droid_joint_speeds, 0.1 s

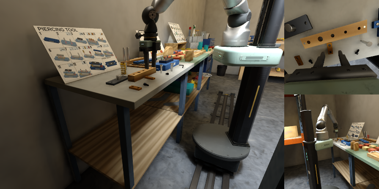R joints -43 48 -14 88 15 45 54, 527 324 887, 0 0 -100, -52 -85 0, 44. Torso joints 565. Base. Camera 429 1035 1020, 18 -91 -38, -98 -19 -3

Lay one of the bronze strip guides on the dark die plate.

[-0.01, 0.03, 0.00, -0.02, 0.00, -0.02, 0.01, 0.60, 0.000, 0.000, 0.000, 0.00]
